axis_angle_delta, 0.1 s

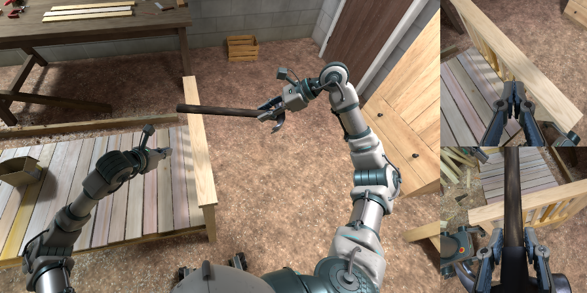R 523 -256 1156, 22 69 -68, 95 -30 1, 30. L 521 76 1042, 56 -51 -65, -67 -74 0, 1. Base. Head -13 54. Camera 88 -15 1640, 56 -13 -82, -22 -98 0

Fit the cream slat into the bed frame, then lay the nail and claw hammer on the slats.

right position: -0.1 -0.1 0.2; rotation: 0.69 -0.68 -0.25 0.1; gripper: 0.0
left position: 0.0 -0.1 0.0; rotation: 0.96 -0.19 0.21 0.1; gripper: 0.0
base: 0.3 3.1 1.6
head: 0.1 0.0
